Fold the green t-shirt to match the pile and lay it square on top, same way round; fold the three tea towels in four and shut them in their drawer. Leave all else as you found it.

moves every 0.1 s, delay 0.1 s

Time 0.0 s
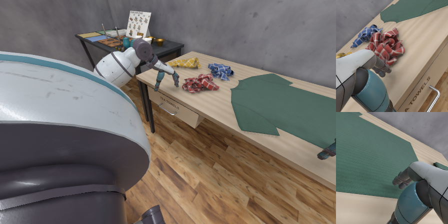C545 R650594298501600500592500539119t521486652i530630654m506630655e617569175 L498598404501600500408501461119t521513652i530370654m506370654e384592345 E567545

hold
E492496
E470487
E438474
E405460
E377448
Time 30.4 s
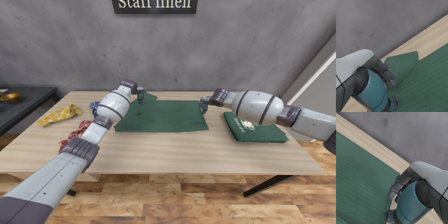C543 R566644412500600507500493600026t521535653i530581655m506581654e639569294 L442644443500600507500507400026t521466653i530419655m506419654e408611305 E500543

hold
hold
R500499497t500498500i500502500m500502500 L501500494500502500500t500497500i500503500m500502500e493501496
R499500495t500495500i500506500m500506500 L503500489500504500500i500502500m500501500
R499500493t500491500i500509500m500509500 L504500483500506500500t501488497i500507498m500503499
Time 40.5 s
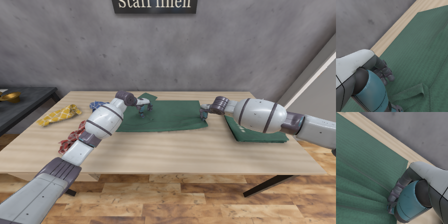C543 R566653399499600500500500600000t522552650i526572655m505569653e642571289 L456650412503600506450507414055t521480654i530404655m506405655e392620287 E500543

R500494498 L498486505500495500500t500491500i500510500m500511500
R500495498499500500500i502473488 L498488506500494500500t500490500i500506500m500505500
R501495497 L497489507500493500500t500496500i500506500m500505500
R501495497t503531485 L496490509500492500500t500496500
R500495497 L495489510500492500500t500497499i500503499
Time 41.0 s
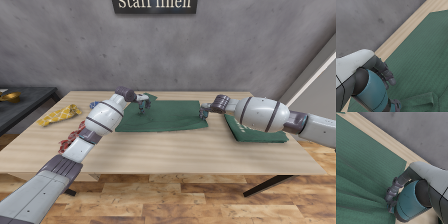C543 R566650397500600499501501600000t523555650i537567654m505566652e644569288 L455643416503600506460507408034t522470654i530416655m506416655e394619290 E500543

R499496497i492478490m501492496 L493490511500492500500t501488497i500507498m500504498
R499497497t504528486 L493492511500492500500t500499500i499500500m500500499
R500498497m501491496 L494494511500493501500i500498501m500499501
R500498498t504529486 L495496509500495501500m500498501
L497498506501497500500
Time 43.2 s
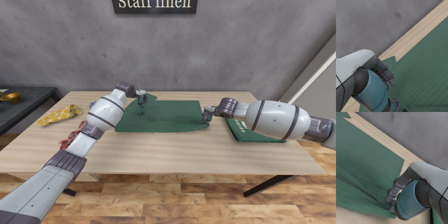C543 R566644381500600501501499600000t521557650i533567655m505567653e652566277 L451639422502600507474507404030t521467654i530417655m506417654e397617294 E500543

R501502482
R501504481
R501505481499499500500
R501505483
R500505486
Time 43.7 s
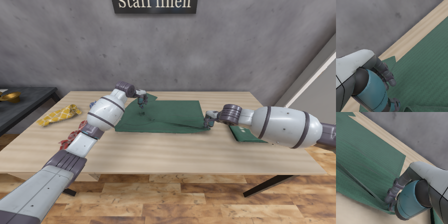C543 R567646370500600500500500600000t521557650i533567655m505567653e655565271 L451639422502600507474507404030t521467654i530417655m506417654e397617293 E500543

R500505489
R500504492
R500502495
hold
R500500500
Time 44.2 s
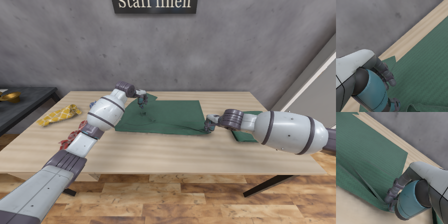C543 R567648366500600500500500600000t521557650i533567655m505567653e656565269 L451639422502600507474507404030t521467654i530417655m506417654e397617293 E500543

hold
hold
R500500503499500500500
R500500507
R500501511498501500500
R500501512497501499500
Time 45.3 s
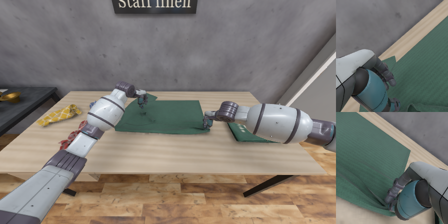C543 R566650375500600490500510600000t521557650i533567655m505567653e651567278 L451639422502600507474507404030t521467654i530417655m506417654e397617294 E500543

R500509509497500500500
R499507507498500500500
R500505504
R500503502499500500500
hold
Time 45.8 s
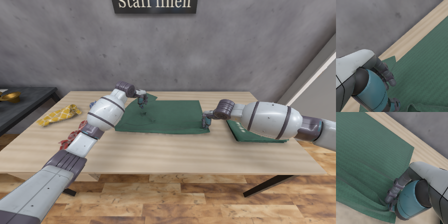C543 R566653378500599486500514599000t521557650i533567655m505567653e649568282 L451639422502600507474507404030t521467654i530417655m506417654e397617294 E500543

hold
hold
R500500501501500500500
R500501503503500500500
R500501505504500500500
R500501507505500500500
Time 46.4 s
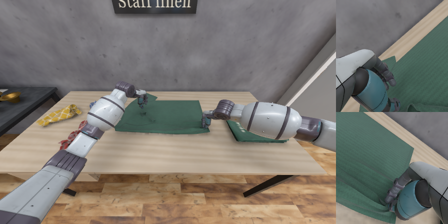C543 R566653380500599489500511599000t521557650i533567655m505567653e649568281 L451639422502600507474507404030t521467654i530417655m506417654e397617294 E500543

R500500508505500500500t504518491i496483492m501494497
R500501509505500500500t502503499i497493497m501498500
R500501510505500500500t501488502i498504499m501505501e499500501
R500501509504500500500t501483503i498509500m501510501
R500499508503500500500t501479502i498515500m500514500
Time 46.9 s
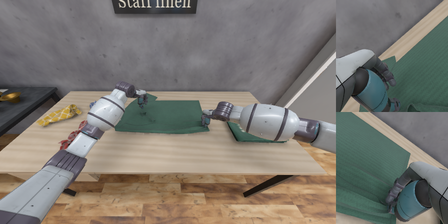C543 R566654385500600498500502600004t521547652i531571654m506572654e648569282 L451639423502600507474507404030t521467654i530417655m506417654e397617294 E500543

R500498506503500500500i499513500m500512500
R500494504t500489500i500511500m500510500
R501491502t499500500i500500501m500500501
R501489502t499500500i500499500m500500501
R500489502t500501500i500498500m500499500
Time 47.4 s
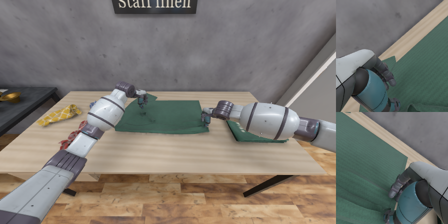C543 R566650387500600500500500600029t521533653i530583655m506583655e648569282 L451639423502600507474507404030t521467654i530417655m506417654e397617294 E500543

R499490503
R500492503
R500492504
R500492505
R500492505
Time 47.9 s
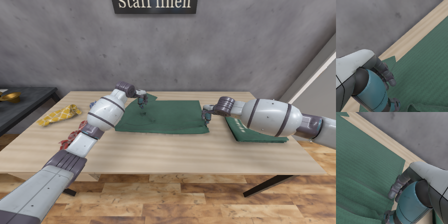C543 R566646389500600500500500600030t521533653i530583655m506583654e648567283 L451639422502600507474507404030t521467654i530417655m506417654e397617294 E500543

R500493505
R500492506
R500493507
R500493507
R500493507
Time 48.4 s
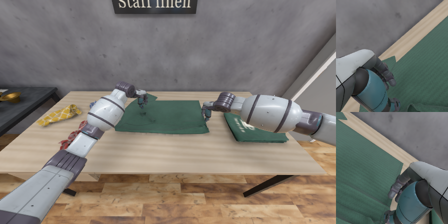C543 R566642392500600500500500600030t521533653i530583655m506583654e647566284 L451639422502600507474507404030t521467654i530417655m506417654e397617294 E500543

R500493508
R500494509
R500494509
R500494509
R500494509
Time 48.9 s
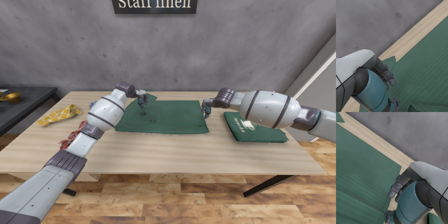C543 R566638397500600500500500600030t521533653i530583655m506583654e646565287 L451639422502600507474507404030t521467654i530417655m506417654e397617294 E500543

R500496508
R500497506
R500498504
hold
hold
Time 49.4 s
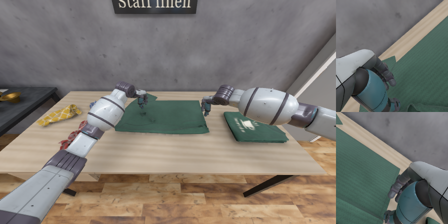C543 R566637400500600500500500600030t521533653i530583655m506583654e645564288 L451639422502600507474507404030t521467654i530417655m506417654e397617294 E500543

hold
R500502496498500500500t500502500i500497500m500497500
R500504493497500500500t500504500i500495500m500495500
R501505489496500500500
R501507486494500500500t500499500i500499500m500499500
R501510485493500500500t501508498i500494498m500497499
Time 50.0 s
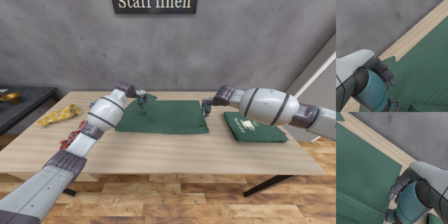C543 R566639395500600494500506600022t522536653i530578655m506579654e645564288 L451639422502600507474507404030t521467654i530417655m506417654e397617294 E500543

R500512486493500500500t500500501i500499500m500499500e500498501
R500513488492500500500t500501500i500499500m500499500
R500513490492500501500t500510498i500494499m500496499
R500514491493500501500t499500500i500502500m500501500
R501515492494500500500
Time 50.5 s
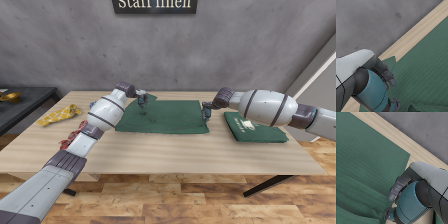C543 R566646388499598481500519598010t522544652i530573653m506576654e645564288 L451639422502600507474507404030t521467654i530417655m506417654e397617293 E500543

R500515494495500500500t500494501i500505501
R500514496496500500500
R500512498497500500500
R500508499
R500504499
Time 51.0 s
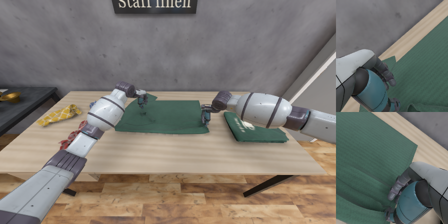C543 R566652386499597474500526597020t522538653i530578654m506579654e643567289 L451639422502600507474507404030t521467654i530417655m506417654e397617293 E500543

hold
hold
hold
R500500500501500500500t500501500i500499500m500499500
R500499499502500500500
R500499499504500499500t500506499i500496499m500498500
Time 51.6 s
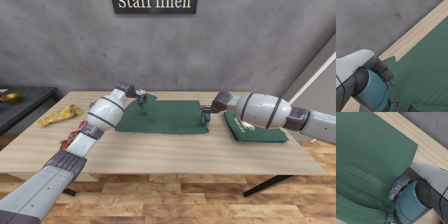C543 R567653385499597475500525597019t522538653i530578654m506578654e643567289 L451639422502600507474507404030t521467654i530417655m506417654e397617293 E500543

R500499499505500499500t501512497i500492498m500496499
R500499498506500500500t501516495i500490497m500495498
R499499498507500500500t500497501i500501501m500499500
R500500497506500500500t499494502i500504501
R500500497505500500500t500500501i500499500m500499500
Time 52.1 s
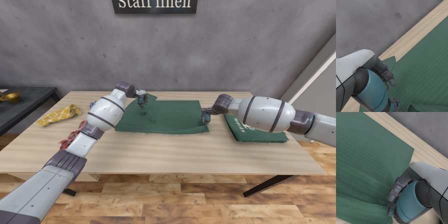C543 R566652385500599486500514599006t522547651i530572653m506574653e646567285 L451639422502600507474507404030t521467654i530417655m506417654e397617293 E500543

R500500498504500500500t501512496i500492497m500496498
R499500498503500500500t501513496i500491497m500495498
Rt499495503i500504502m500500502
Rt499491503i500507502m500500502
Rm500498502
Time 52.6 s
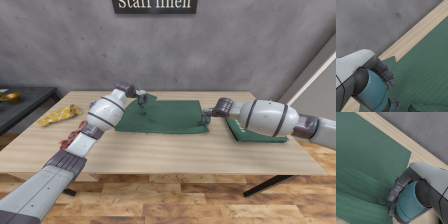C543 R566652384500600491500509600003t521548652i530571654m506572654e647568283 L451639422502600507474507404030t521467654i530417655m506417654e397617294 E500543

Rm500496501
Rm500495500
Ri500501500m500494499
Rm500494499
Rm500495500
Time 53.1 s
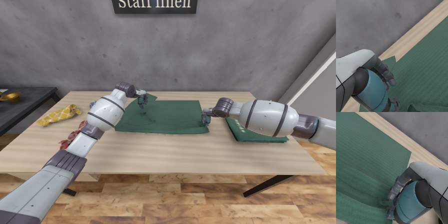C543 R566652384500600491500509600008t521542653i530576654m506565654e647568283 L451639422502600507474507404030t521467654i530417655m506417654e397617294 E500543

Rt501503500i500499500m500501500
Rt501510498i500495499m500499499
Rt502516495i500490497m500497497
R500498500t502516495i500490497m500495498
R500495499t501511496
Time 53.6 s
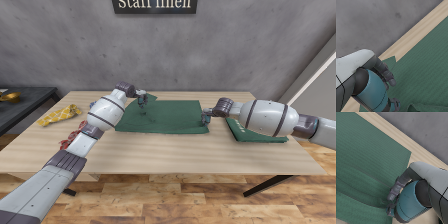C543 R566652384500600491500509600000t523551651i530571653m506562653e647568283 L451639422502600507474507404030t521467654i530417655m506417654e397617293 E500543

R501492498
R501489497i499493498m501496498
R501487497t500510496
R501486497
R501485496
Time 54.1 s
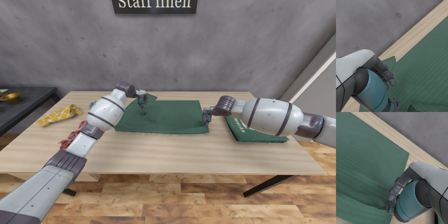C543 R567647383500600491501509600000t523552651i529570653m506561653e649565282 L451639422502600507474507404030t521467654i530417655m506417654e397617294 E500543

R501485495499500500500
R501486495498500500500
R501486495497500500500
R500487495497500500500
R500488495
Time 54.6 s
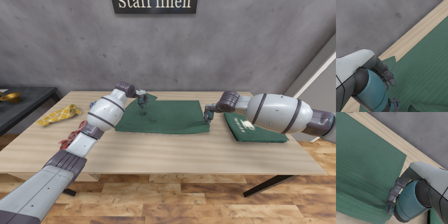C543 R567639380500599488501512599000t523552651i529570653m506561653e651562281 L451639422502600507474507404030t521467654i530417655m506417654e397617294 E500543

R500491496498500500500
R501493497
R501496499
hold
hold
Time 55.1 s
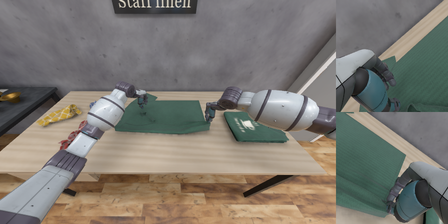C543 R568635379500599486501514599000t523552651i529570653m506561653e651561280 L451639422502600507474507404030t521467654i530417655m506417654e397617294 E500543

hold
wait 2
R500500499
R500501495
R500503491
R501504488
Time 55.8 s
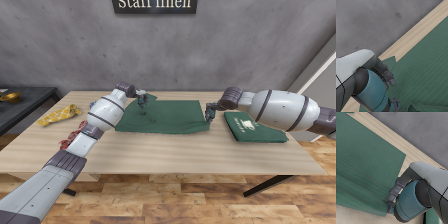C543 R568636377500599486501514599000t523552651i529570653m506561653e652561279 L451639422502600507474507404030t521467654i530417655m506417654e397617293 E500543

R501505487500499501500
R501507489
R500508492499500500500
R500509500496500500500
R500509507493500500500
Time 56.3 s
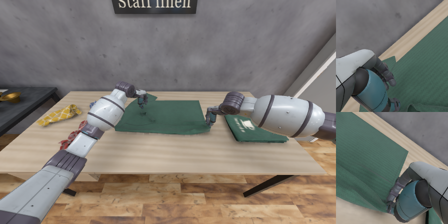C543 R568639372500599484500516599000t523552651i529570653m506561653e653562277 L451639423502600507474507404030t521467654i530417655m506417654e396617294 E500543

R500509513491500500500
R499509516491500500500e486500521
R499510516491500500500
R500510515492500500500
R501509515493500500500
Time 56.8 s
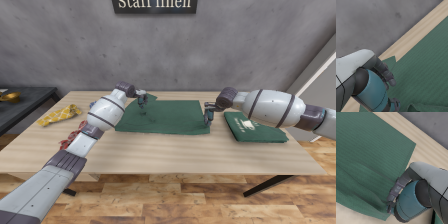C543 R568645379499595468500532595000t523552651i529570653m506561653e646563287 L451639422502600507474507404030t521467654i530417655m506417654e397617293 E500543

R500508514494500500500
R500509513494500500500
R500510514494500499500
R500510514494500499500
R500510512494500500500
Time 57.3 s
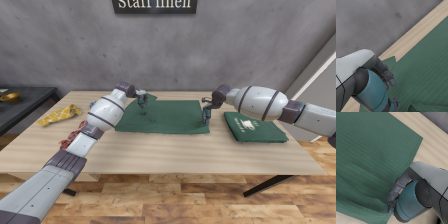C543 R568649386500590456500544590000t523552651i529570653m506561653e638565296 L451639422502600507474507404030t521467654i530417655m506417654e397617293 E500543

R500509510495500500500
R500508509496500500500
R500506507
R500505505499500499500
hold
